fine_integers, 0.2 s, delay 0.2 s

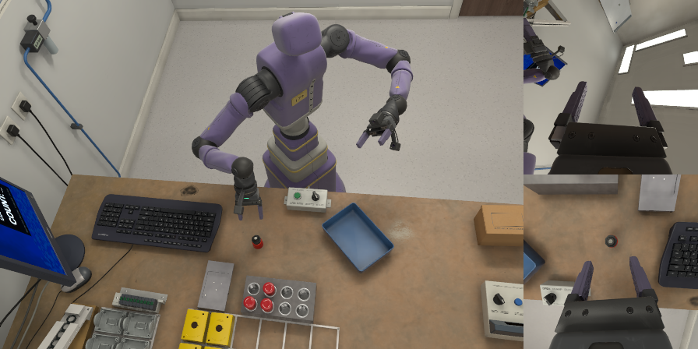R 294 -389 153, 37 -27 -89, -60 -80 0, 54. L 406 -4 308, 34 -93 16, 70 37 61, 68. Camera 898 -565 1421, -47 20 -86, 59 80 -14
29415,-38852,15255,27665,-9233,6719,5400,40624,-379,30771,11521,8341,-4498,6800

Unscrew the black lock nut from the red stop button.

29452,-38794,12124,27666,-9235,6728,5400,40579,-457,27621,11521,8340,-4509,6800
